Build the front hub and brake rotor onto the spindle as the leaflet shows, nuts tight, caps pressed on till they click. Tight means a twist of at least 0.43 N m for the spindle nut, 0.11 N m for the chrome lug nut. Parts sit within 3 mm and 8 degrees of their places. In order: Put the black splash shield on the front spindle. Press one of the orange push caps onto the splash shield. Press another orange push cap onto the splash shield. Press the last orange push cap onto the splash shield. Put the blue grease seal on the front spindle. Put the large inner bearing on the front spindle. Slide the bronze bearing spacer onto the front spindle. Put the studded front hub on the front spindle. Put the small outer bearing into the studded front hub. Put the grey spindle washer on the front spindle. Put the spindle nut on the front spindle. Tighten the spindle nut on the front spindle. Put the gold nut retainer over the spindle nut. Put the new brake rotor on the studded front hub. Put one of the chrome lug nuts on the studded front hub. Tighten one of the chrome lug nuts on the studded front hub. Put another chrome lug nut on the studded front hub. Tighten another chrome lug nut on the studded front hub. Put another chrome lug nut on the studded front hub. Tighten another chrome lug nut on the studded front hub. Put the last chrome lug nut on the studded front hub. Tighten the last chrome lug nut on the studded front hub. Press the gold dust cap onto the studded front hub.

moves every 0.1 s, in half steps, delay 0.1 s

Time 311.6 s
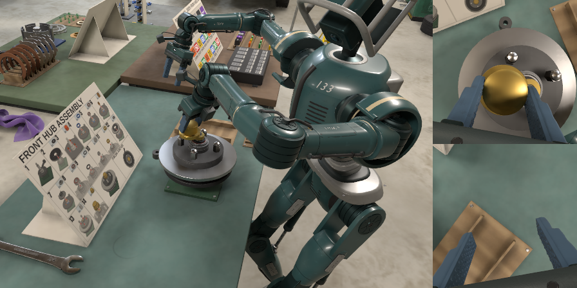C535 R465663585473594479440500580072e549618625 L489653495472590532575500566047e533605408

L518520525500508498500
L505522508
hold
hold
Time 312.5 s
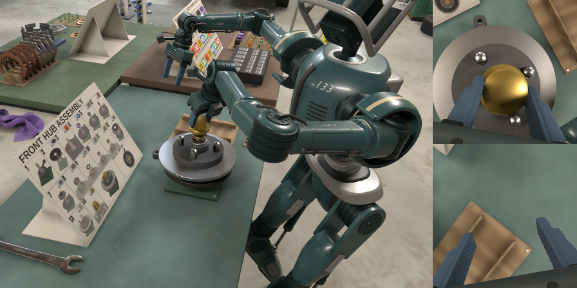C535 R465663585473594479440500580072e549618625 L494655502475591534580500560047e531606412

L500508496
L500518500
L502528500
L500532500
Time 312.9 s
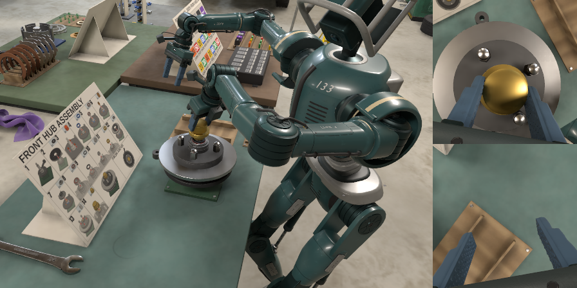C535 R465663585473594479440500580072e549618625 L494659500475591533580500560047e531608411

L500530500
L500526500
L502522502
L500520500
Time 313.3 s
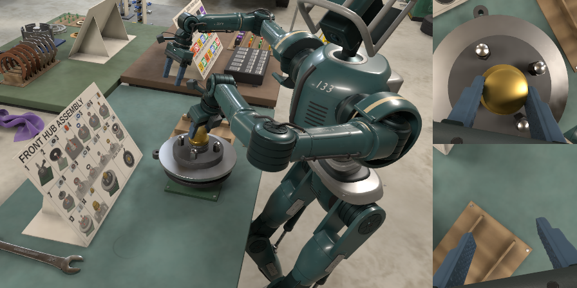C535 R465663585473594479440500580072e549618625 L494665500475591534580500560047e531611411

L502524500500500500500
L500524500
L500524500
R498502502
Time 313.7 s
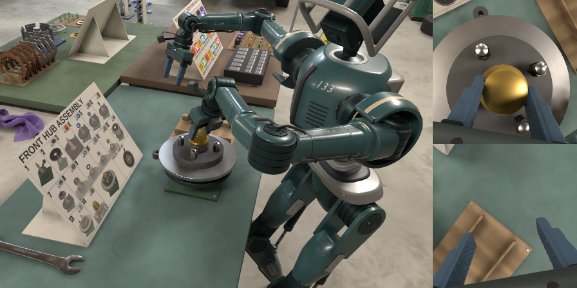C535 R466663585473594479440500580072e549617625 L494665500474590535580500560047e531612410

hold
L500522500
L500516500
L500508500
L500500500
L500494500
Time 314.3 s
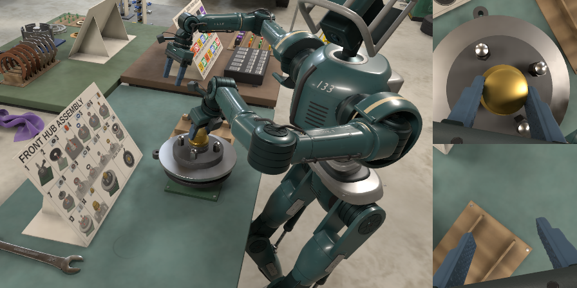C535 R466663585473594479440500580072e549618625 L494665500474590534580500560047e531611410

L500492500
hold
hold
L500496500502500500510
L500500500502500500509
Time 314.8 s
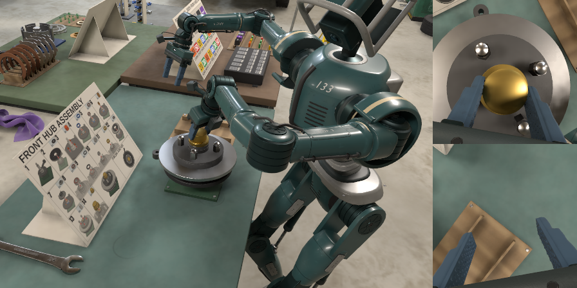C535 R465663585473594479440500580072e549618625 L494665500475591533580500560047e531611411

hold
hold
R500502500
hold
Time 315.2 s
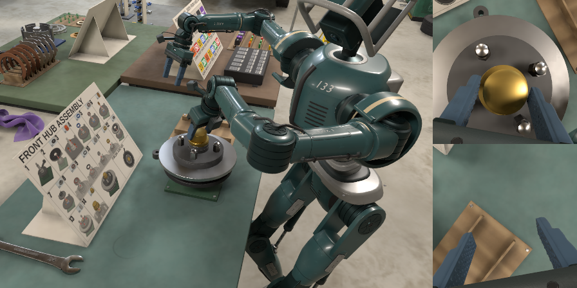C535 R465663585473594479440500580072e549618625 L494665500474590534580500560056e531611410

hold
hold
R500500500500500500538 L502480496
L505462486498500500540
L511462457498490500540
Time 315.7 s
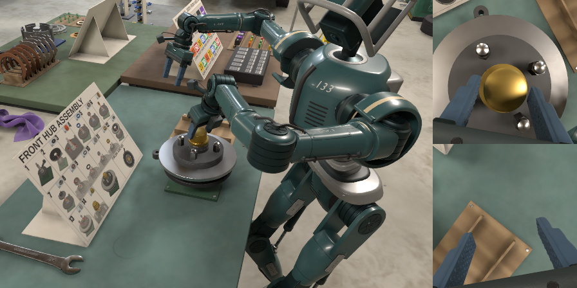C535 R465663585473594479440500580081e549618625 L494661499474591534580500560056e532609409

L520478423498478498540e535474441
L526492400498470498540
L531502388498468498536
L533508384498468496500
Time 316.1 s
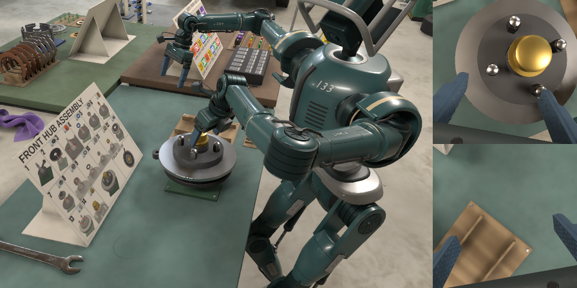C535 R465663585473594479440500580110e549617625 L500658480469591527566500575092e541606394

L533508384496466496500
L533508384496466496500
L535508384496468496500e586502430
L535508384498468496500e593502437
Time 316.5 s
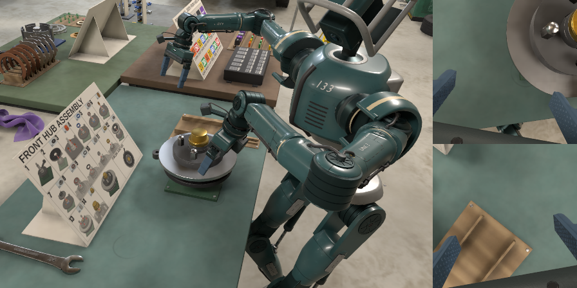C535 R465663585473594479440500580110e549617625 L506660458466592519549500587110e554607381

L533508382498468496500
L535508384498468496500
L535508384496468496500
L535508384496468496500
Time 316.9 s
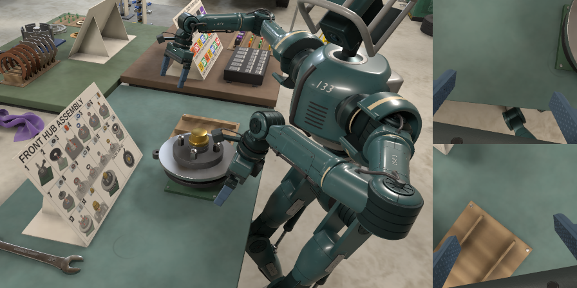C535 R465663585473594479440500580110e549618625 L513661433465593511527499596110e575609369

L532508392498468496500
L525506414498474496500
L517504437498482498500
L509502467
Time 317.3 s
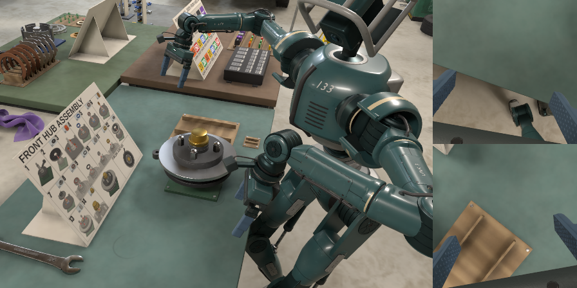C535 R465663585473594479440500580110e549618625 L520663411466594502506500600110e597614363

hold
L500500500500500500500
hold
hold
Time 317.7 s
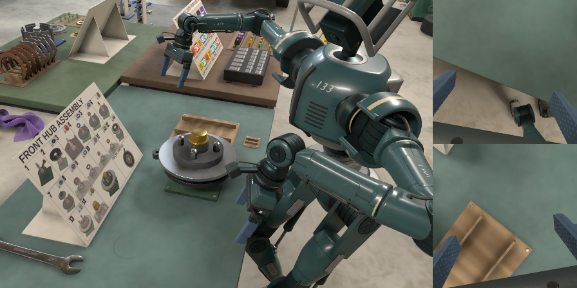C535 R465663585473594479440500580110e549618625 L520663410466594502505500600110e598614363

hold
hold
hold
hold
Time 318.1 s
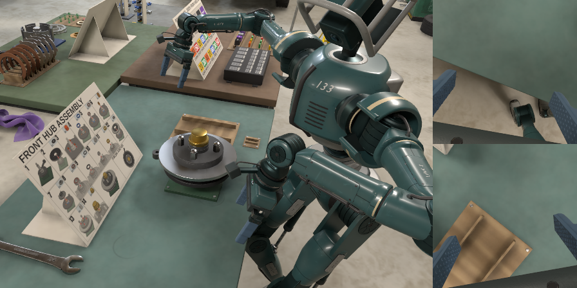C535 R465663585473594479440500580110e549618625 L520663410466594502505500600110e598614363

hold
hold
hold
hold
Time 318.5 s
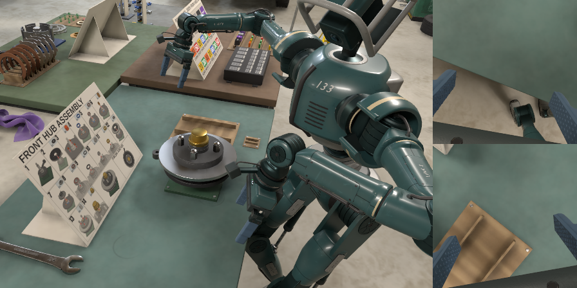C535 R465663585473594479440500580110e549618625 L520663410466594502505500600110e598614363

done
